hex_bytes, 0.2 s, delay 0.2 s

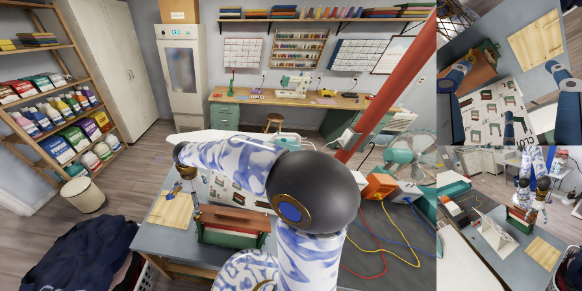R -107 540 344, -4 99 10, -36 -11 93, 138, tips 0 -78 147, 66 38 147, -67 38 147. Base. Camera 1625, 0 63 78, 100 0 0

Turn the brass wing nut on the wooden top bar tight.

8057F286D80080080008D800800800800800800800800800800800800
